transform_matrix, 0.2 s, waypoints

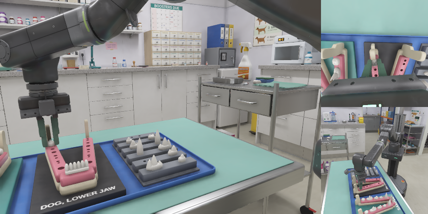R 806 -91 72, 0 0 -100, -72 -69 0, 16. Base. Camera 422 377 269, 18 -96 -21, -98 -18 -2
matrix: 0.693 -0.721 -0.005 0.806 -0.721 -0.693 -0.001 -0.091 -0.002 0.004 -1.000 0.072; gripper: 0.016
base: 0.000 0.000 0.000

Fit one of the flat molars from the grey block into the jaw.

matrix: 0.693 -0.721 -0.003 0.806 -0.721 -0.693 -0.001 -0.091 -0.001 0.003 -1.000 0.072; gripper: 0.028
